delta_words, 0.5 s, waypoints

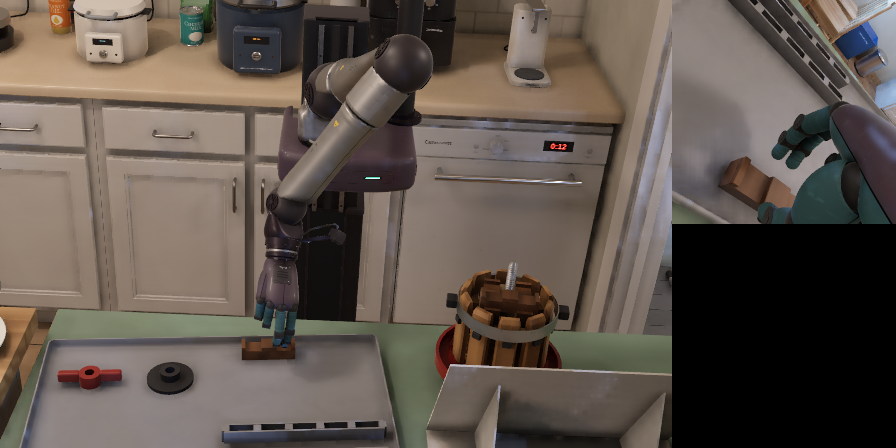R -54 1085 1448, -14 99 -2, 9 -1 -100, 38, tips 15 20 124, 24 74 126, 6 74 125, -10 40 66, -21 39 60. Base. Camera 2005, 2 50 86, 100 -5 0

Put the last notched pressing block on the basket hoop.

R left 2 down 33 tipaway 1 open 1t500500500i500500500m500500500r500500500l501500500
